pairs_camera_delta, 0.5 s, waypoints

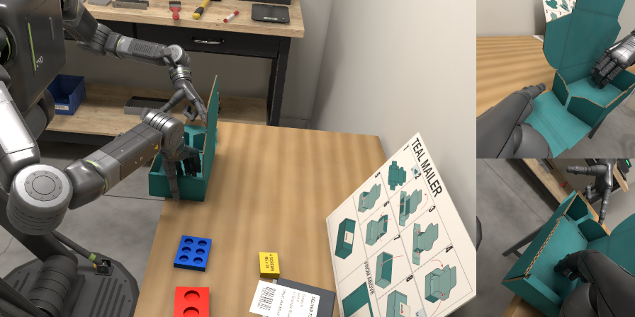R -143 67 1240, 11 89 44, 9 -45 89, 85, tips 15 -3 125, 21 96 126, 4 97 125, -12 98 122, -27 97 106. L -172 -101 1466, -37 91 -17, -89 -30 35, 96, tips 18 28 116, 27 -141 100, 5 -153 102, -10 -38 59, -21 -38 55. Base. Camera 1637, 8 -82 -56

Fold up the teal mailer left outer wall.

R: position x=-1 y=+11 z=+6 rotation rx=-2.6 ry=+0.0 rz=+0.5 grip=+6 thumb thumb_x=+0 thumb_y=+0 thumb_z=+0 index index_x=+1 index_y=+13 index_z=-4 middle middle_x=+0 middle_y=+0 middle_z=+0 ring ring_x=+0 ring_y=+0 ring_z=+0 little little_x=+0 little_y=+2 little_z=-1 | L: position x=-73 y=-17 z=+48 rotation rx=+1.0 ry=+21.6 rz=-2.0 thumb thumb_x=+0 thumb_y=+3 thumb_z=-2 index index_x=+0 index_y=-5 index_z=-6 middle middle_x=+0 middle_y=+0 middle_z=+0 ring ring_x=+0 ring_y=+1 ring_z=+0 little little_x=+1 little_y=+0 little_z=+0 | base forward=+0 left=+0 turn_left=+0.0
